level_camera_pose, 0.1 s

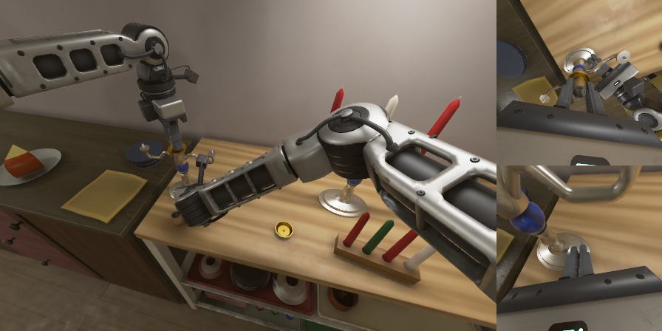R -134 447 389, -17 63 76, 98 1 21, 5. L -179 293 405, 0 100 0, 62 0 -78, 24. Base. Head -5 43. Camera 480, 0 68 74, 100 0 0
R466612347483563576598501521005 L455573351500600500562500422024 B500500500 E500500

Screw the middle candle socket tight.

R467612348483563576598501521007 L455573351500600500581500441000
